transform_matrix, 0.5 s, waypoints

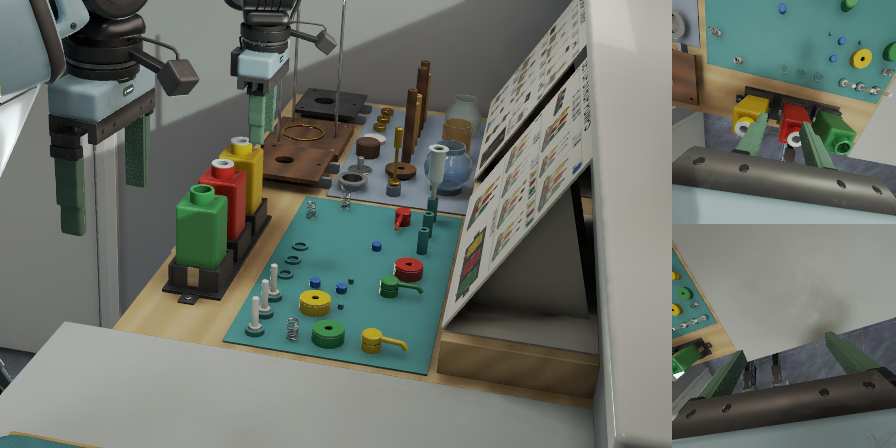R 443 -263 309, 0 0 -100, 0 -100 0, 110. L 395 275 188, 0 0 -100, 10 -99 0, 46. Base. Camera 887 -1062 717, -24 87 -43, 95 30 6
right matrix: 1.000 0.000 0.000 0.443 0.000 -1.000 -0.005 -0.263 0.000 0.005 -1.000 0.309; gripper: 0.110
left matrix: 0.995 0.101 -0.002 0.395 0.101 -0.995 -0.003 0.275 -0.002 0.003 -1.000 0.188; gripper: 0.046
base: 0.000 0.000 0.000

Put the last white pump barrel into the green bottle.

right matrix: 1.000 0.000 -0.001 0.443 0.000 -1.000 -0.005 -0.263 -0.001 0.005 -1.000 0.308
left matrix: 0.995 0.101 -0.001 0.549 0.101 -0.995 0.000 0.412 -0.001 0.000 -1.000 0.179
